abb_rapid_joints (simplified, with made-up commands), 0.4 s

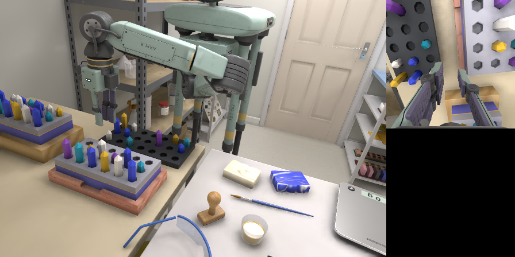R joints -44 112 70 101 64 103 30, 667 -94 1022, 1 0 -100, 100 -7 1, 25. Torso joints 602. Base. Camera 1185 398 1370, -82 -34 -47, -42 90 9
MoveAbsJ [-43.8,112.3,70.3,100.9,64.1,103.4,29.7], v10, fine, tool0;
g_MoveTo 24.6;
Set_torso [602.0];
Set_base [0.0,0.0,0.0];

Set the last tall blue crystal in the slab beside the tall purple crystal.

MoveAbsJ [-45.1,111.7,66.2,115.9,59.6,100.1,22.4], v300, fine, tool0;
Set_base [-0.1,0.1,0.0];
